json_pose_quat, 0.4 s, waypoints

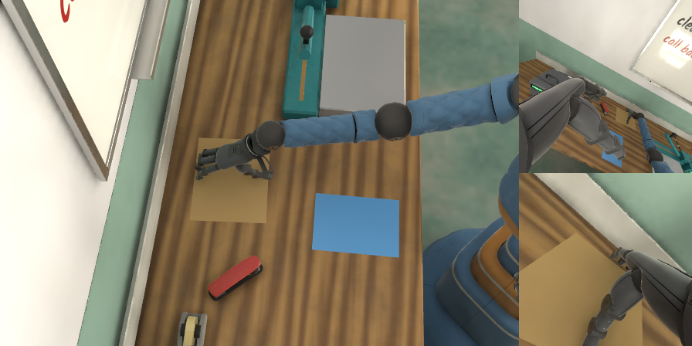R 600 -673 16, 1 -1 -100, 74 -67 1, 96, tips 17 -36 107, 32 130 106, 6 131 107, -21 131 104. L 457 18 568, -25 -83 -49, -97 24 9, 96, tips 17 13 122, 29 -106 124, 6 -107 125, -18 -107 121. Camera 1002 -20 1515, -28 -36 -89, -78 63 -2
{"right": {"position": [0.600, -0.673, 0.016], "rotation": [0.005, 0.913, 0.407, 0.000], "gripper": 0.096, "thumb": [0.017, -0.036, 0.107], "index": [0.032, 0.130, 0.106], "middle": [0.006, 0.131, 0.107], "ring": [-0.021, 0.131, 0.104]}, "left": {"position": [0.457, 0.018, 0.568], "rotation": [0.418, 0.550, -0.666, 0.281], "gripper": 0.096, "thumb": [0.017, 0.013, 0.122], "index": [0.029, -0.106, 0.124], "middle": [0.006, -0.107, 0.125], "ring": [-0.018, -0.107, 0.121]}}

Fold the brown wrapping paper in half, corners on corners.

{"right": {"position": [0.600, -0.673, 0.000], "thumb": [0.017, -0.037, 0.106]}, "left": {"position": [0.456, 0.018, 0.568]}}
